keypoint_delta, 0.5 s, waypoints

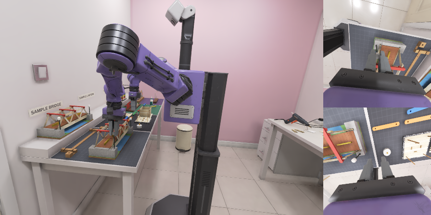R -181 287 1053, 0 100 0, 9 0 100, 25. L -214 314 689, -3 100 -2, -99 -3 10, 13. Base. Camera 449, 1 25 97, 100 -5 0

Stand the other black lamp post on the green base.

R500500500 L500515500513500499487499501
